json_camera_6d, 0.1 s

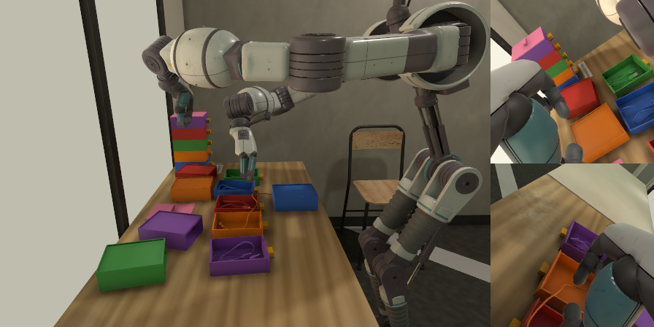R 12 51 1053, 4 95 31, 3 31 -95, 16, tips 24 32 133, 26 83 135, 9 55 93. L -198 -125 1076, 3 95 31, -4 31 -95, 24, tips 24 -27 133, 25 -89 136, 9 -54 93. Base. Camera 509, -3 -95 -31
{"right": {"position": [0.012, 0.051, 1.053], "rotation": [0.999, -0.045, 0.013, 0.026, 0.313, -0.949], "gripper": 0.016, "thumb": [0.024, 0.032, 0.133], "index": [0.026, 0.083, 0.135], "middle": [0.009, 0.055, 0.093]}, "left": {"position": [-0.198, -0.125, 1.076], "rotation": [0.999, -0.018, -0.049, -0.041, 0.308, -0.950], "gripper": 0.024, "thumb": [0.024, -0.027, 0.133], "index": [0.025, -0.089, 0.136], "middle": [0.009, -0.054, 0.093]}, "base": [0.000, 0.000, 0.000]}

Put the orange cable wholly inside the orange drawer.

{"right": {"position": [0.014, 0.050, 1.060], "rotation": [0.995, -0.010, -0.095, -0.087, 0.315, -0.945], "gripper": 0.016, "thumb": [0.024, 0.032, 0.133], "index": [0.025, 0.083, 0.135], "middle": [0.008, 0.055, 0.093]}, "left": {"position": [-0.198, -0.125, 1.076], "rotation": [0.999, -0.018, -0.049, -0.041, 0.308, -0.950], "gripper": 0.024, "thumb": [0.024, -0.027, 0.133], "index": [0.025, -0.089, 0.136], "middle": [0.009, -0.054, 0.093]}, "base": [0.000, 0.000, 0.000]}
